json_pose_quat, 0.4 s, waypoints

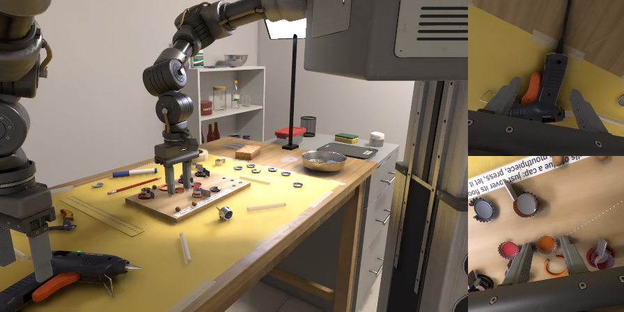R 428 -265 29, 0 -1 -100, 67 74 -1, 43. L 597 140 65, 0 0 -100, 89 -45 0, 75. Base. Camera 291 580 357, -1 -96 -28, -100 1 0
{"right": {"position": [0.428, -0.265, 0.029], "rotation": [0.001, -0.358, -0.934, 0.003], "gripper": 0.043}, "left": {"position": [0.597, 0.140, 0.065], "rotation": [0.001, -0.851, -0.525, -0.001], "gripper": 0.075}, "base": [0.000, 0.000, 0.000]}

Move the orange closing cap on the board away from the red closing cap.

{"right": {"position": [0.428, -0.265, 0.028], "rotation": [-0.002, -0.363, -0.932, 0.002], "gripper": 0.029}, "left": {"position": [0.596, 0.140, 0.066]}}
